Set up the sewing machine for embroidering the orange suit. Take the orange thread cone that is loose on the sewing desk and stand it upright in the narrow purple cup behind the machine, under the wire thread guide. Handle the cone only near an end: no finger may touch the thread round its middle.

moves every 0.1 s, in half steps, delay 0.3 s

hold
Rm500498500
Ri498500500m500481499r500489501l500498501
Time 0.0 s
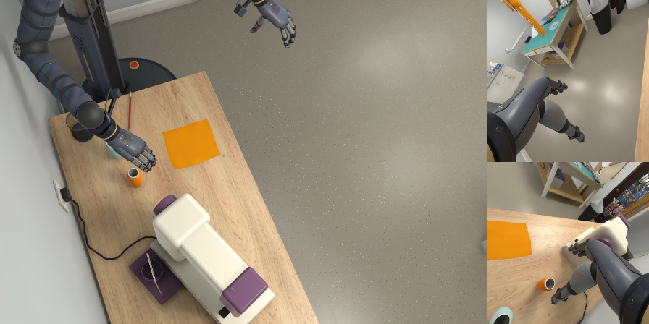C567 R445847399500600500593500463096t515488623i521606624m504606625r487607622l472604602e368807463 L546806485500600500407500537096t515512623i521394624m504394625r487393622l472396602e508781570

Ri496500500m500456485r500458494l502476507
Ri495500500m502444462r502436467l506446496
Ri496500500m502457456r503447447l507438468
Rm502480467r502475452l504460454
hold
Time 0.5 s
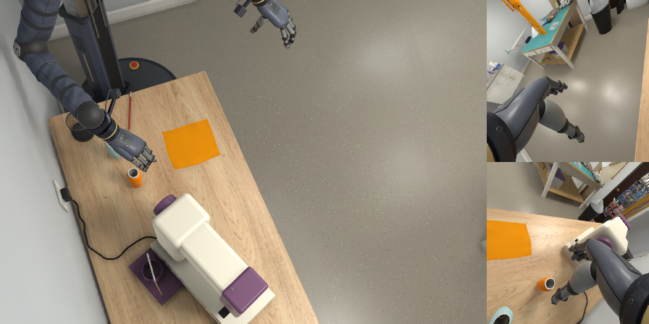C567 R445847399500600500593500463087t515488623i518605624m504574619r487580621l473591608e368807463 L546806484500600500407500537096t515512623i521394624m504394625r487393622l472396602e509781570

Rm500498493l501500485
Rt500501500i500497501m500500495r500500498l501500494
R499502498503504498500t500509501i500486501l501500496
R496508498506510494500t500512501i500484501
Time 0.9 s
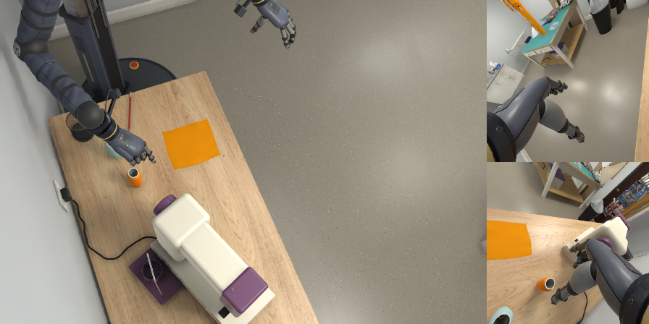C567 R445847399500600500593500463071t515488623i515605624m506543578r490540568l478539564e368807463 L546806485500600500407500537096t515512623i521394624m504394625r487393622l472396602e509781570

R492512496509514489500t500515501i500487500
R491516494514520485500t500513500
R490520492516524484500t500508500
R490522492517526482500t500509500i500488500m500500499r500500499l500500499
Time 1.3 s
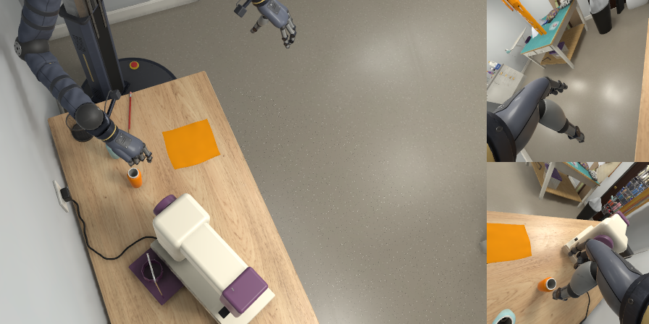C567 R445849398503600503591498459055t515497624i515591625m506543574r490540567l479539560e368808464 L546806484500600500407500537096t515512623i521394624m504394625r487393622l472396602e509781570

R488522493517526482500t500504500i500495500m500500501l501500500
R488522493517526482500t500510500i500490500m500500499r500500499l500500499
R490522492517526482500t499500500i500503500m500500501l500500501
R491524494518526480500t500499500
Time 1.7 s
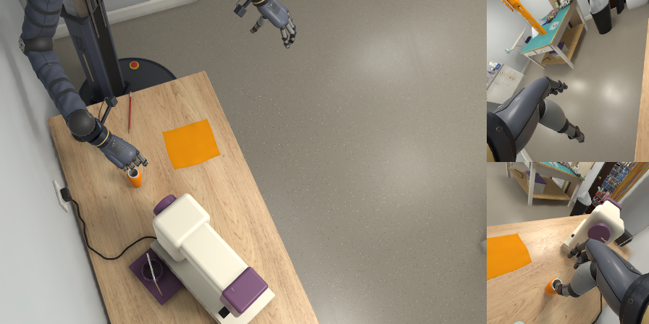C567 R443853397518597514581493442039t515509624i515583625m506543574r490540566l479539559e370810468 L546806484500600500407500537096t515512623i521394624m504394625r487393622l472396602e508781570

R489524495518528480500r500500501
R491524497518528483500e501504516
R492524496518526483500l501500500e491498508
R491524497517526482500e486496505
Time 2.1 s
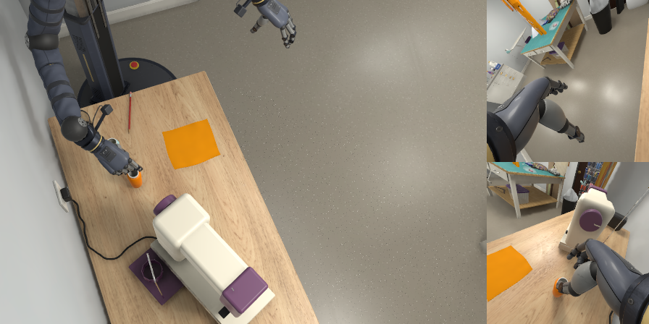C567 R442858396535591521567491426036t515511624i515583625m506543574r490540566l478539560e373812473 L546806484500600500407500537096t515512623i521394624m504394625r487393622l472396602e508781570

R492526498517526482500e490498510
R492526498517526482500e490496507
R494524499517526482500e494498506
R494524499516524484500e500500507
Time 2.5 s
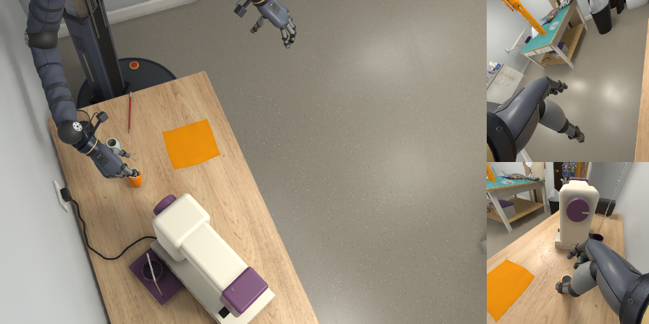C567 R440863395552582524549494413038t515511624i515583625m506543574r490540566l479539560e372812476 L546806484500600500407500537096t515512623i521394624m504394625r487393622l472396602e508781570

R498520501510516490500e498500504
R500514500504506495500e494498494
R499510498e494498494
hold
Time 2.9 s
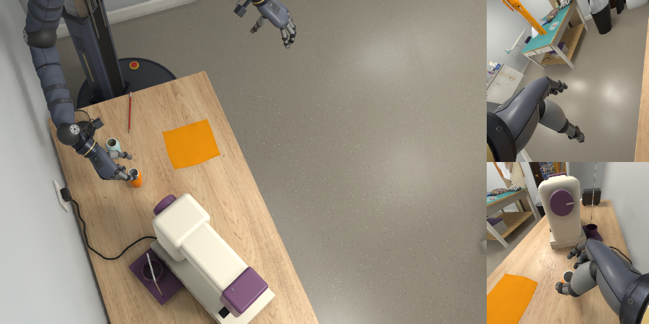C567 R440868395566572523532500405038t515510624i515583625m506543574r490540566l479539560e371812477 L546806484500600500407500537096t515512623i521394624m504394625r487393622l472396602e508781570

R498502501
hold
hold
hold
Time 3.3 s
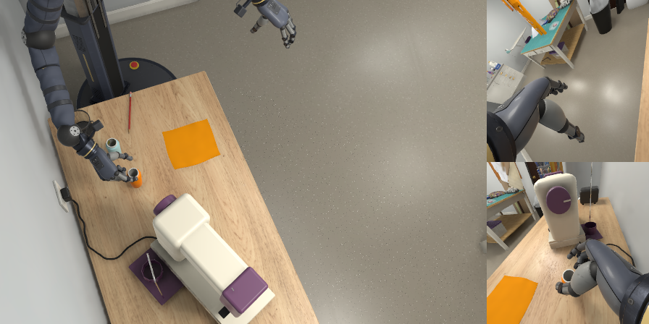C567 R440869395567571522531500405038t515510624i515583625m506543574r490540566l479539560e370812476 L546806484500600500407500537096t515512623i521394624m504394625r487393622l472396602e509781570

R500514500t500505500i500495500
R501528502
R501536502i500495500
R502536499r500500499l500500499
R500528500t500508499i500492499m500500498r500501498l500500498
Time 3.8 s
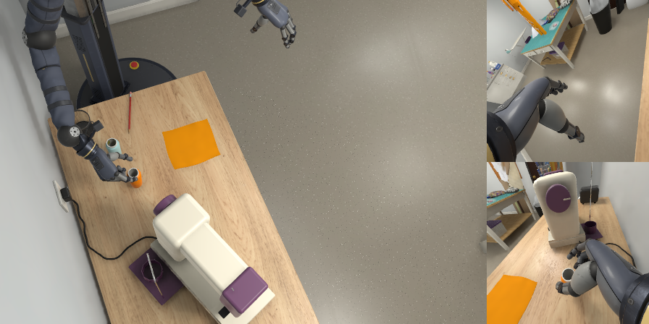C567 R439872395567571522531500405035t515512624i515581625m506543574r490540566l479539560e371812476 L546806485500600500407500537096t515512623i521394624m504394625r487393622l472396602e509781570

R500516500t500503500i500495500m501500500r500501500l500500499
R500508500t500504500
R500502500t500503501i500497501m500500501r500500501l500500501
Rt500503500i500496500
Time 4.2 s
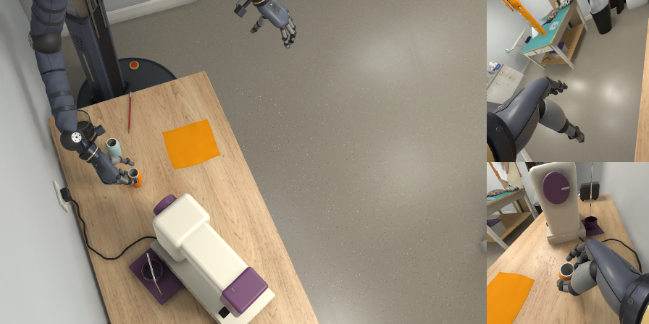C567 R440878395567571522531500405026t515518624i515575625m506543574r490540565l479539559e375813475 L546806484500600500407500537096t515512623i521394624m504394625r487393622l472396602e509781570

Rt500504500
Rt500505500i500495500
hold
Rt499504500i499496500
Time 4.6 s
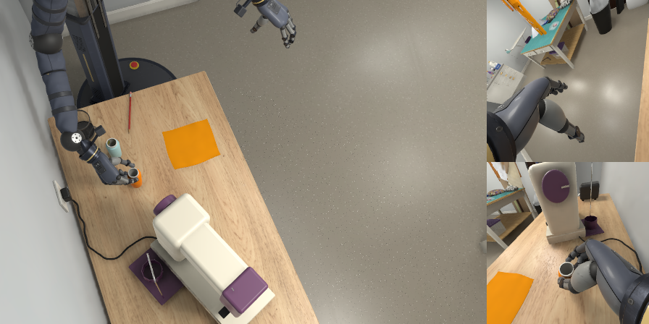C567 R440879395567571522531500405020t515522624i516571625m506543574r490540566l478539560e375813475 L546806485500600500407500537096t515512623i521394624m504394625r487393622l472396602e509781570

Rt500504499i500496499
Rt500510497i501489497m500500497r500500497l501500498
Rt501516495i502483495
Rt501517495i502483495m500500497r500500497l501500497
Rt501514497i502485496m500500497r500500497l501500497
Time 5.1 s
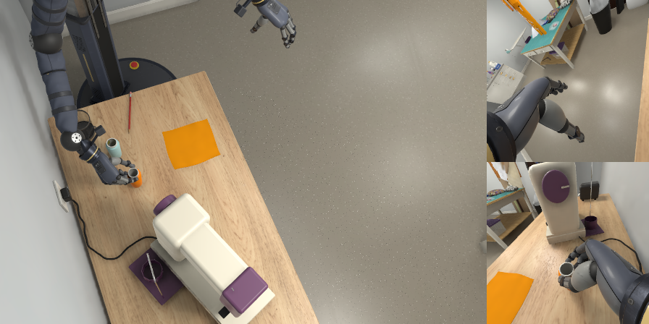C567 R440879395567571522531500405017t515525625i515569626m506543574r490540566l478539560e375813475 L546806485500600500407500537096t515512623i521394624m504394625r487393622l472396602e509781570

R501498502t501515496i502483495m500500497r500500497
R500486500m500500497r500500497l500500498
R500472500t500510498i501488497m500500497r500500497l500500498
R501452497t500506499i501493498m500500497l500500498
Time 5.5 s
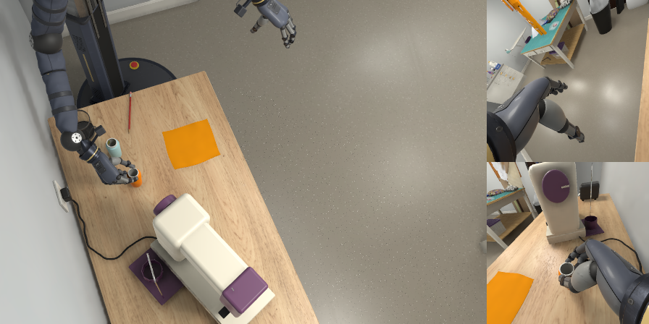C567 R440879395567571522531500405014t516526624i516568625m506543570r490540562l479539556e375813475 L546806485500600500407500537096t515512623i521394624m504394625r487393622l472396602e509781570

R499438496500502500500i501492498m500500497r500501497l500501498
R503424483500506500500t501509498i501490498m500500497l500501498
R508418466500512500500t501511497i501489497
R511428442500516500500t501513497i501487497m500501498r500501499l500501499
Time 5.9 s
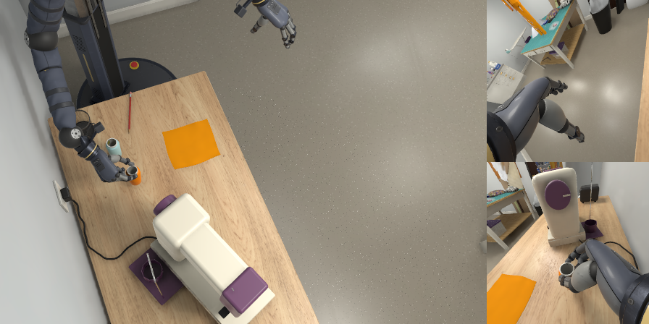C567 R440871394567571522531500405014t515526624i515568625m506544566r490540559l479539553e372812476 L546806484500600500407500537096t515512623i521394624m504394625r487393622l472396602e509781570

R516444427500518500500t501514497i502485496l500501499
R517452418500520500500t502516496i503483495r499501499
R516456417500520500500t501516496m500501499r499501499l500501499
R516456417499520498500i503482495
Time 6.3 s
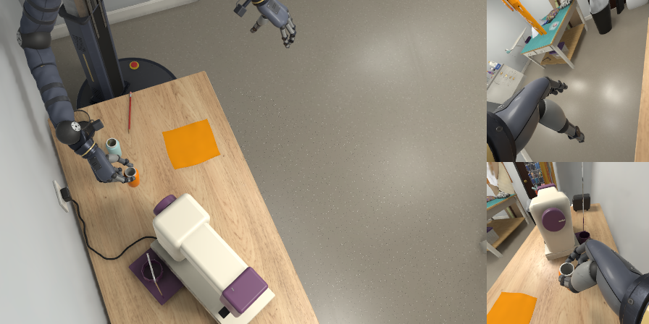C567 R441856385569571515522500402014t515526624i515568625m506544563r490541557l478541552e368810473 L546806485500600500407500537096t515512623i521394624m504394625r487393622l472396602e509781570

R516456417499520498500t501516496r500501499
R517458418500520500500
R517458418500518500500
R516456417498518501500
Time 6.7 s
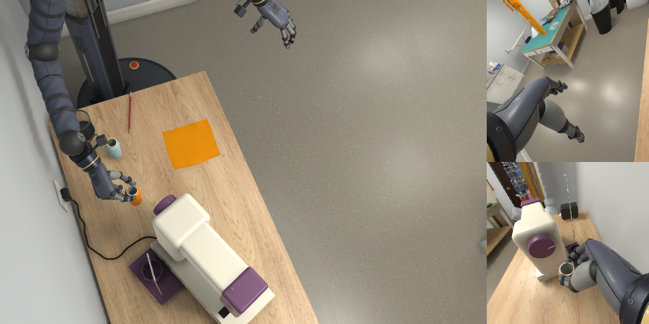C567 R445846366571570505507500400014t515527624i516567625m506545562r490542556l478542551e375810463 L546806484500600500407500537096t515512623i521394624m504394625r487393622l472396602e509781570

R516456417498520501500
R519458417500520500500
R522458418500520500500
R526460420499514503500
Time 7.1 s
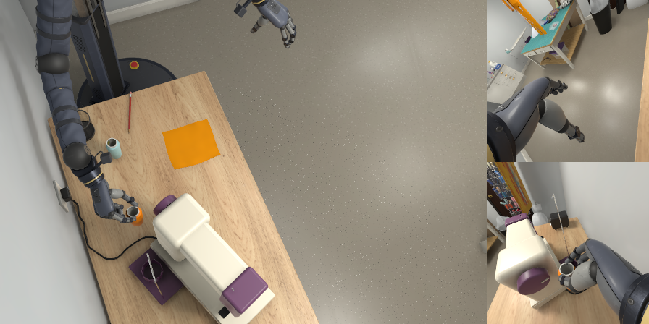C567 R449837347571570495493500400014t515527624i516567625m506545562r490543556l478542551e385808450 L546806484500600500407500537096t515512623i521394624m504394625r487393622l472396602e509781570

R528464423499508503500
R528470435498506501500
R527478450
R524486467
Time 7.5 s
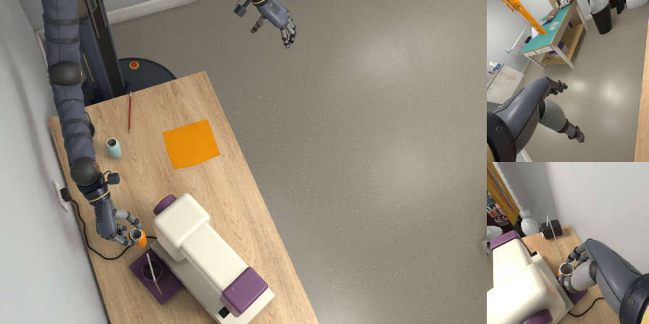C567 R454828329569571487481500402014t515527624i516567625m506545562r490543556l478542551e397801437 L546806484500600500407500537096t515512623i521394624m504394625r487393622l472396602e509781570

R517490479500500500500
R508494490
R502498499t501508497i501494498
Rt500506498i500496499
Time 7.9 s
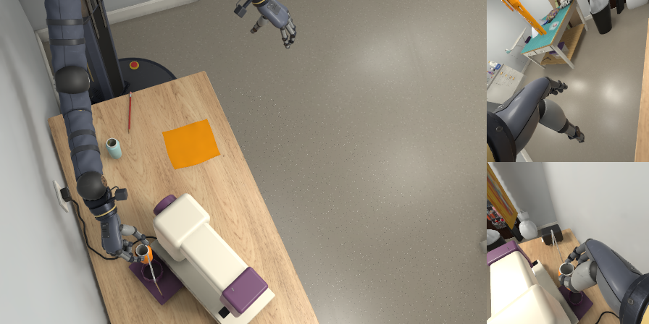C567 R459824318569571486480500402008t516531623i516562624m506545562r490543556l478542551e405792427 L546806484500600500407500537096t515512623i521394624m504394625r487393622l472396602e509781570

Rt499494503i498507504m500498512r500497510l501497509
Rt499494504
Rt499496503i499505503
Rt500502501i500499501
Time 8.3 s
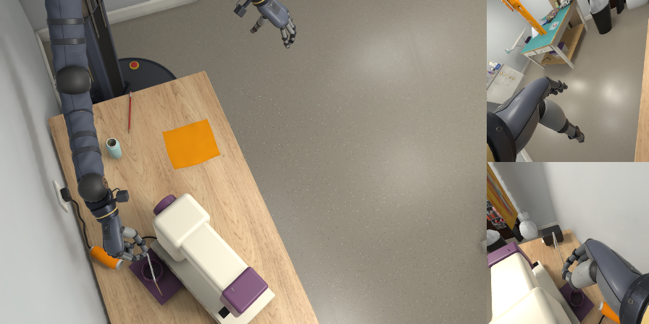C567 R460823318569571486479500402000t516541621i517553622m506545562r490543556l478542551e407790425 L546806484500600500407500537096t515512623i521394624m504394625r487393622l472396602e509781570

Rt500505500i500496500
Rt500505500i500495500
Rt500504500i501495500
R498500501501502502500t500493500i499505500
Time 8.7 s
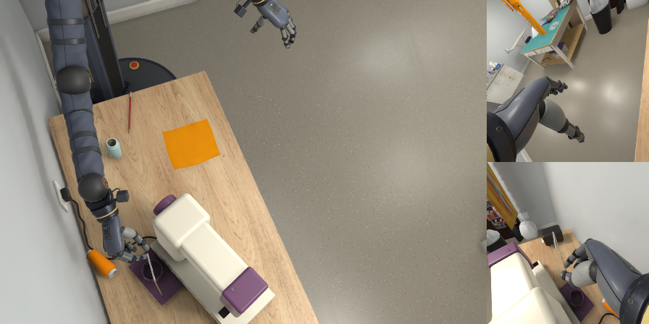C567 R460824318569571486479500402000t515537624i516558626m506543574r490540566l479539559e407790425 L546806484500600500407500537096t515512623i521394624m504394625r487393622l472396602e509781570

R490500500502506506500t500484500i499516500
R483500500503510512500t500476500i499522500
R474504501505516518500t500479500i499521500
R467504501506520523500
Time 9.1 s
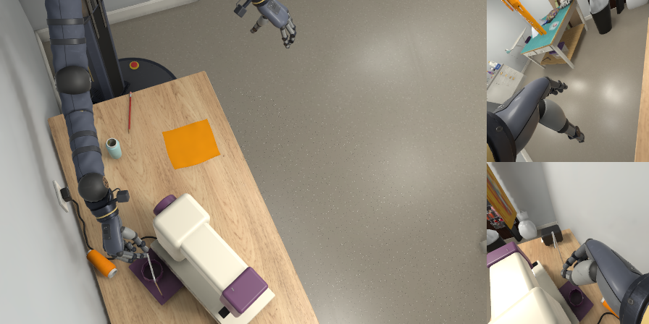C567 R459824318568572485478501402000t515538624i516556626m506543574r490540566l479539559e407791425 L546806484500600500407500537096t515512623i521394624m504394625r487393622l472396602e509781570

R463504499505522525500
R462504497506524527500
R463506499507524529500t500499500i500501500
R463506499507524529500
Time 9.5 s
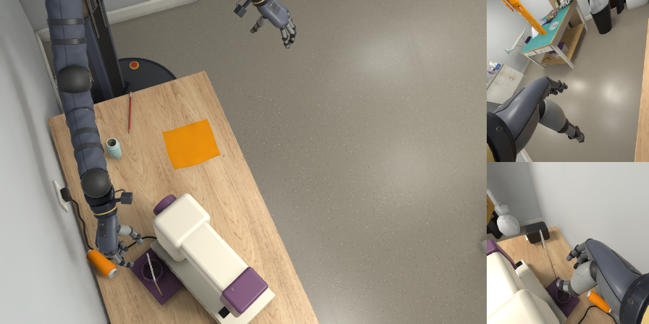C567 R452825317555581480466500406031t515515624i515579626m506543574r490540566l479539560e407791426 L546806484500600500407500537096t515512623i521394624m504394625r487393622l472396602e509781570

R462506497506524527500
R460506498506524527500
R460506498507524529500
R463506499506522527500
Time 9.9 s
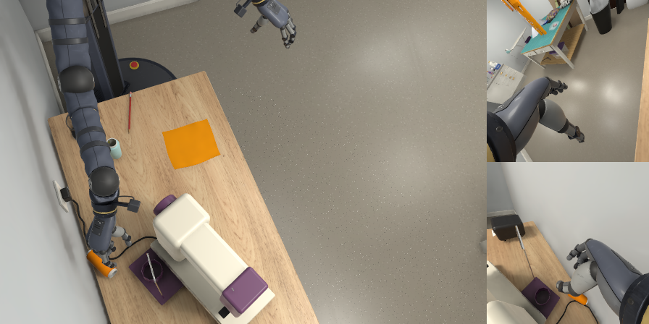C567 R443827317533592477450496414033t515513624i515580626m506543574r490540566l479539560e409790425 L546806484500600500407500537096t515512623i521394624m504394625r487393622l472396602e509781570

R467506498505514518500
R474506498504508509500
R480502499501504504500
R487500499
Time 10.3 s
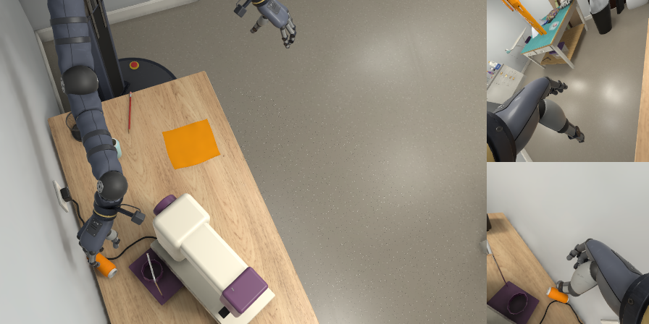C567 R434828316510597478437489423033t515513624i515580626m506543574r490540566l479539560e413785422 L546806484500600500407500537096t515512623i521394624m504394625r487393622l472396602e509781570

R493500500
R498500501
hold
hold
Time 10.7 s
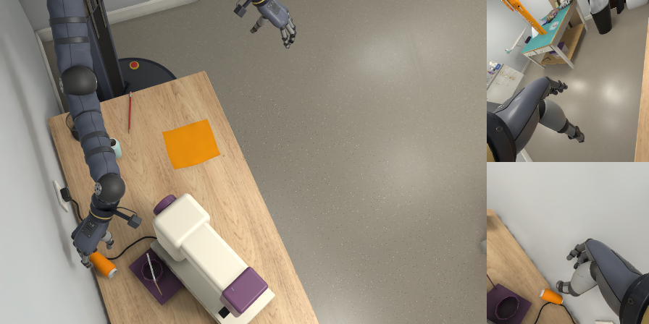C567 R430829316507597478436488424033t515513624i515580626m506543574r490540566l479539560e412784421 L546806484500600500407500537096t515512623i521394624m504394625r487393622l472396602e509781570

hold
R500506500 L500506500
R500514500e499512498 L500514500e500514500
R501522502e499526498 L498524501e500526500
R500532500e500536500 L500532500e500534500
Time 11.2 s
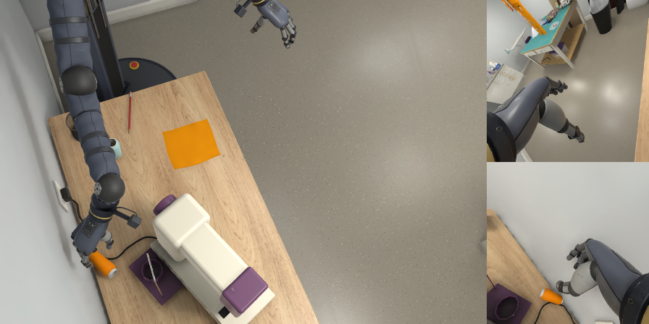C567 R430829316507597478436488424033t515513624i515580626m506543574r490540566l479539560e412784421 L546806484500600500407500537096t515512623i521394624m504394625r487393622l472396602e509781570

R500540500e502538499 L501540502e500540500
R500548500e502540499 L500548500e498544501
R500546500e500540500 L500546500e498542501
R498544501e500540500 L500544500e500542500
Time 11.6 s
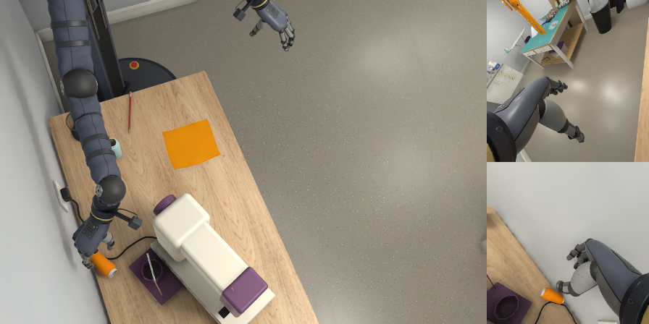C567 R430834316507597478436488424033t515513624i515580626m506543574r490540566l479539560e412789421 L546811484500600500407500537096t515512623i521394624m504394625r487393622l472396602e508786570

R498540501e500540500 L501542502e500540500
R501538502e500538500 L499538503e500540500
R501538502e502538499 L500536500e500538500
R500536500e500538500 L500536500e500538500
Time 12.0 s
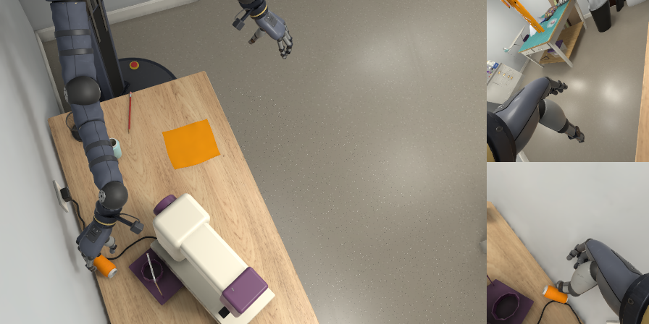C567 R430845316507597478436488424033t515513624i515580626m506543574r490540566l479539560e412798421 L546822484500600500407500537096t515512623i521394624m504394625r487393622l472396602e508796570

R500536500e499538498 L500536500e502538499
R500538500e500538500 L500540500e500540500
R498540501e502538499 L500540500e500538500
R500538500e502538499 L498538501e500538500
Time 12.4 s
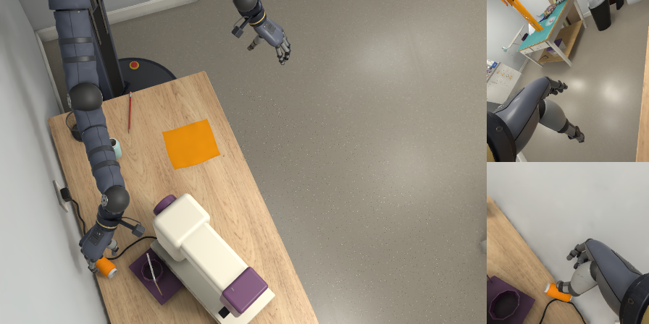C567 R430853316507597478436488424033t515513624i515580626m506543574r490540566l479539560e412807421 L546830484500600500407500537096t515512623i521394624m504394625r487393622l472396602e508804570

R500536500e500538500 L501536502e501538502
R500534500e500538500 L501536502e500538500
R500534500e500538500 L500534500e502538499
R501538502e500540500 L498538501e500540500
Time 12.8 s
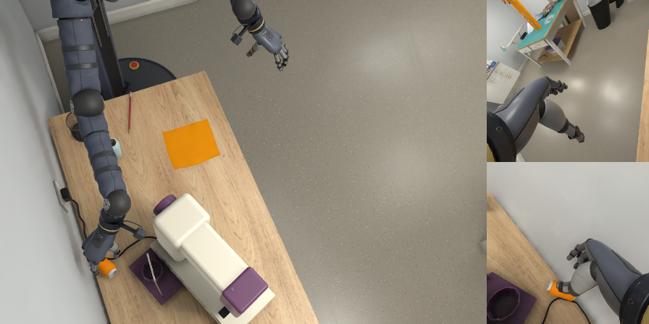C567 R430862316507597478436488424033t515513624i515580626m506543574r490540566l479539560e412815421 L546839484500600500407500537096t515512623i521394624m504394625r487393622l472396602e508813570

R500540500e500540500 L500540500e500540500
R498540501e500540500 L500540500e500540500
R498538501e500538500 L500538500e500538500
R500536500e500536500 L498536501e500538500
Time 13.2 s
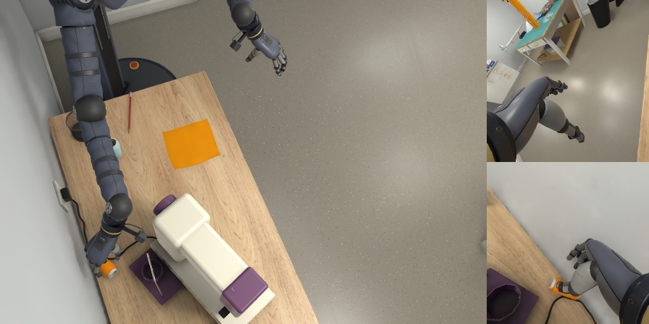C567 R430870316507597478436488424033t515513624i515580626m506543574r490540566l479539560e412824421 L546847484500600500407500537096t515512623i521394624m504394625r487393622l472396602e508821570

R500538500e499538498 L500538500e500538500
R500538500e499540498 L501540502e500540500
R500538500e500540500 L500538500e500540500
R501536502e500540500 L500536500e502538499
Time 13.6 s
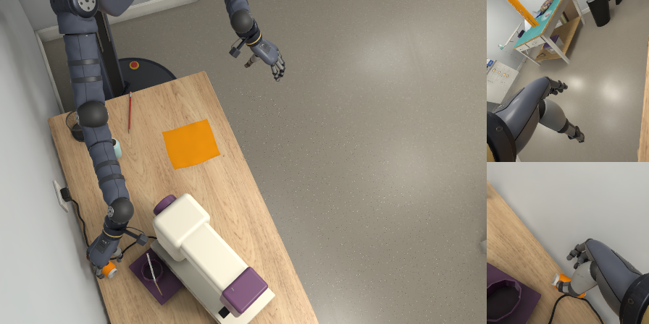C567 R430879316507597478436488424033t515513624i515580626m506543574r490540566l479539560e412832421 L546856484500600500407500537096t515512623i521394624m504394625r487393622l472396602e508830570

R501530502e500540500 L500530500e503536501
R498524501e499534498 L498524501e504530499
R498512501e499520498 L499514503e502518499
Re500506500 L500504500
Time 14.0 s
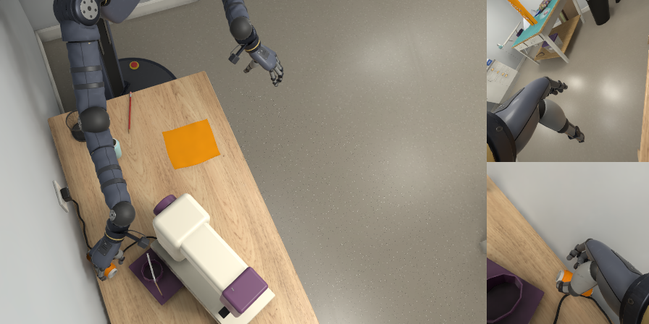C567 R430887316507597478436488424033t515513624i515580626m506543574r490540566l479539560e412841421 L546864484500600500407500537096t515512623i521394624m504394625r487393622l472396602e508839570

L500500500
hold
R500502500
hold
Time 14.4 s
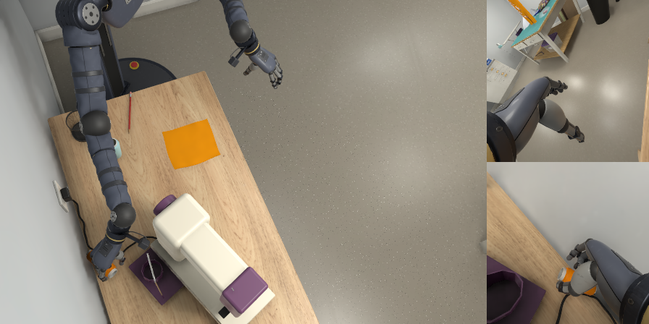C567 R430890316507597478436488424033t515513624i515580626m506543574r490540566l479539560e412846421 L546867484500600500407500537096t515512623i521394624m504394625r487393622l472396602e508843570

R500506500t500502500i500498500
R496518501t500506500i500494500m500500498r500501498l500501498
R493530500t500502500i500498500m500501500r500500501l501500500
R493540500r500500501
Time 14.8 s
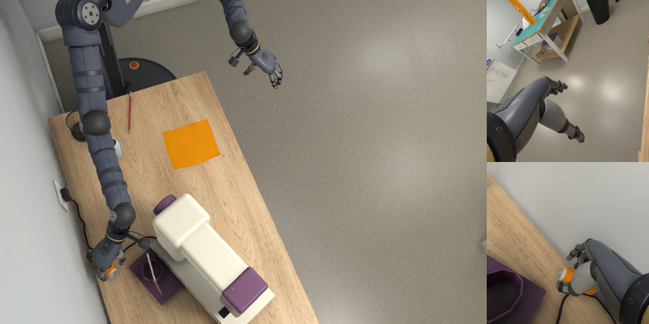C567 R430890316507597478436488424033t515513624i515580626m506543574r490540566l479539560e412845421 L546867484500600500407500537096t515512623i521394624m504394625r487393622l472396602e508843570

R496538501t500504500i500494500m500500501l500500501
R498528501500498500500t500504500i500494500
R500516500i500494500
Rt500504500i500497500
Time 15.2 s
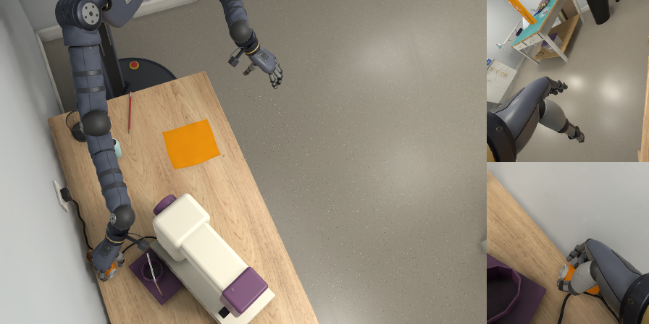C567 R428896316507597478436488424029t515516624i515577626m506544574r490540566l479539559e412845421 L546867484500600500407500537096t515512623i521394624m504394625r487393622l472396602e508843570

Rt500504500i500499500
Rt500504500
Rt500504500
R501502502t500504500
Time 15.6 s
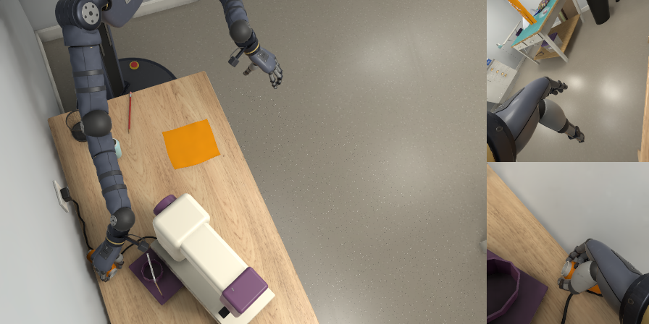C567 R428900316507597478437488424022t515520624i515572626m506543574r490540566l478539559e413845421 L546867485500600500407500537096t515512623i521394624m504394625r487393622l472396602e508843570

Rt500504500
R500502500t500504500
Rt500502499i501494499r500500499
Rt500504499i501492499m500500498r500500497l501500498
Rt500505499m500500497
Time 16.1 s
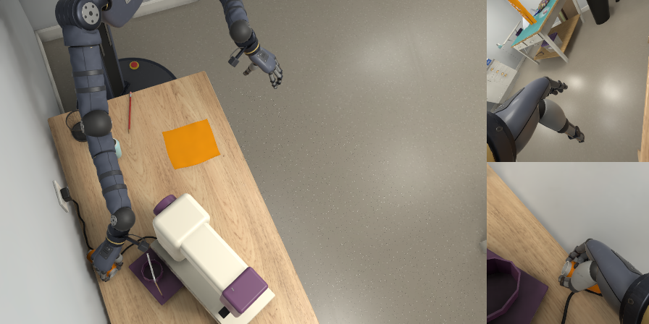C567 R428900316507597478437488424017t515526625i515572626m506543574r490540566l478539559e413845421 L546867485500600500407500537096t515512623i521394624m504394625r487393622l472396602e508843570

Rm500500497r500500497l501500497
Rm500500497r500500497
Rm500500497l500500498
R500496500r500501498l500501498
R501490502
R501484502
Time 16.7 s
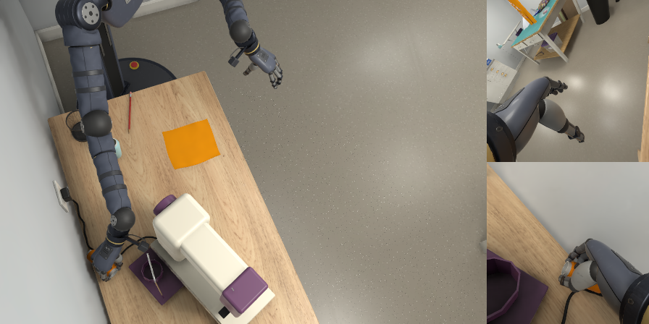C567 R428900316507597478437488424015t515526624i515570626m506543570r490540562l479539557e413845421 L546867485500600500407500537096t515512623i521394624m504394625r487393622l472396602e508843570

R501476502
R502470503
R502468503
R502464503
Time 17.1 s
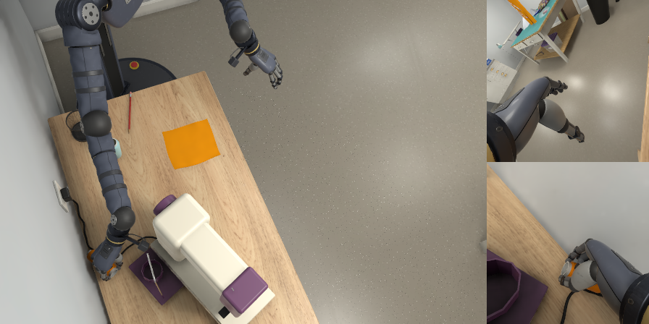C567 R429899316507597478437488424015t515526625i515570626m507543568r490541561l479540555e412846421 L546867484500600500407500537096t515512623i521394624m504394625r487393622l472396602e508843570

R502462503
R502462503
R502464503
R502466503
